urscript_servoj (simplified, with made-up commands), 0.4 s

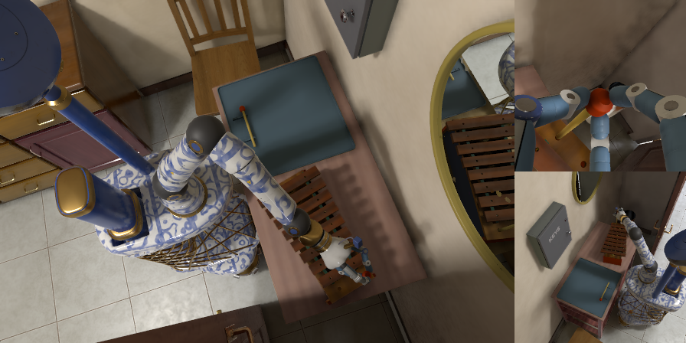R joints -1 29 -50 111 -18 -13 131, 523 -441 304, 54 -70 -47, -80 -60 -2, 19, tips 0 -18 146, 16 9 145, -14 8 145. Torso joints 547. Base. Camera 340 -438 1400, -1 33 -94, 95 -30 -11
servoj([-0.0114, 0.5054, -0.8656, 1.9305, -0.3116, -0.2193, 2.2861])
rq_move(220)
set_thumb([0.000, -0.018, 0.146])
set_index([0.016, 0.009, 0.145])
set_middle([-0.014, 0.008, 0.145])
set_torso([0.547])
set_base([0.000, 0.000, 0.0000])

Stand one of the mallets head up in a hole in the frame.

servoj([-0.0325, 0.5345, -0.8954, 1.9384, -0.3483, -0.2431, 2.3477])
rq_move(246)
set_thumb([0.000, -0.005, 0.139])
set_index([0.001, -0.002, 0.137])
set_middle([0.000, -0.002, 0.136])
set_base([0.000, 0.000, 0.0002])
